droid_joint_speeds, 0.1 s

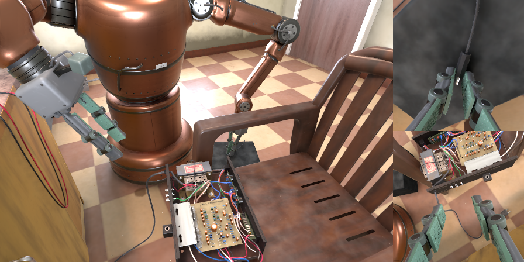R joints 123 76 -91 108 120 -60 -24, 722 -141 702, 2 44 -90, 97 -22 -9, 45. L joints 38 80 -99 112 -9 -22 41, 331 362 206, 8 -21 -98, 94 35 0, 14. Torso joints 47. Camera 1140 -100 1006, -76 26 -59, 33 94 -1

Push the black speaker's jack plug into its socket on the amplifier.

[0.00, 0.00, 0.00, 0.00, 0.00, 0.00, 0.01, 0.67, 0.18, 0.28, -0.16, 0.36, 0.03, -0.07, -0.01, 1.00, 0.000]
